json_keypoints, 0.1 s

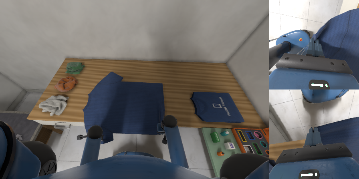R 319 -180 827, 0 0 -100, 0 100 0, 5. L 242 280 827, 0 27 -96, 100 0 0, 4. Base. Head 3 54. Camera 103 4 1649, 58 3 -81, 5 -100 0
{"right": {"points": [318.6, -180.8, 947.2, 318.7, -192.7, 827.2, 318.6, -168.0, 827.3]}, "left": {"points": [241.8, 248.2, 942.9, 253.9, 280.4, 827.3, 229.7, 280.3, 827.3]}, "base": [0.0, 0.0, 0.000], "head": [0.051, 0.950]}

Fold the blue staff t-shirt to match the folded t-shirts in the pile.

{"right": {"points": [318.3, -180.8, 947.2, 318.6, -193.3, 827.2, 318.5, -167.3, 827.3]}, "left": {"points": [241.7, 248.2, 942.9, 254.9, 280.3, 827.3, 228.9, 280.3, 827.3]}, "base": [0.0, -0.1, 0.000], "head": [0.050, 0.950]}
